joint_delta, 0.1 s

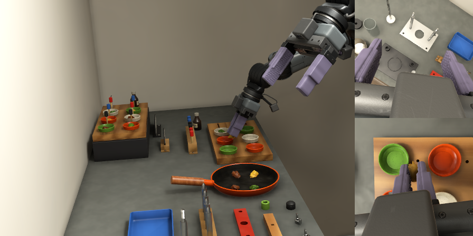R joints -21 16 5 100 -23 -45 23, 399 -326 78, 51 4 -86, 7 -100 -1, 14. L joints -2 1 17 137 4 -90 -2, 462 383 420, 67 22 -71, 31 -95 0, 94. Torso joints 630. Base. Camera 792 1320 673, -12 -95 -30, -99 15 -7

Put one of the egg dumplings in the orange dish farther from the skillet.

R518480511479587475518499 B500500500
